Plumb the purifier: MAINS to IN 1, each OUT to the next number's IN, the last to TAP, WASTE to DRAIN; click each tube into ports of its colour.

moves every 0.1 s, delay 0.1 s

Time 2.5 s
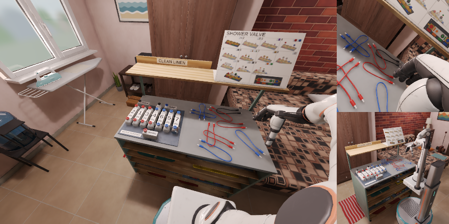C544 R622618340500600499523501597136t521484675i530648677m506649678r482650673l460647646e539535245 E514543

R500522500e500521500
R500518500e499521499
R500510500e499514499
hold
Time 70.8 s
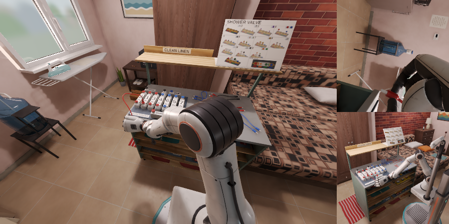C544 R442655391477548585403496476000t525552653i526580656m509564589r486561580l469559572e527545286 E514543

R538463523497505501500
R537464527498505500500
R536466531498505500500
R534471535498504500500
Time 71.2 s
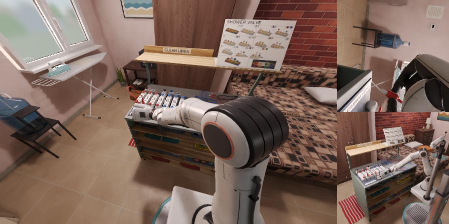C544 R456642400481550584402495482000t525552653i526580656m509564589r486561580l469559572e534542281 E514543

R531477538498504501500t504521490i505478487r499501499
R526489535t504522489
R520500527500502500500i505477486
R512511515500502500500
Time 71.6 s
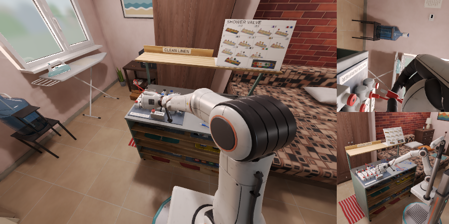C544 R470633417485553583401493487000t525552653i526580656m509564589r485561580l469559572e537544287 E514543

R505517504
R501518499
R500514498t503519491i504480489m500500499r500500499l500500499
R500508498t503515493i503484491m500501497r500501497l499501498
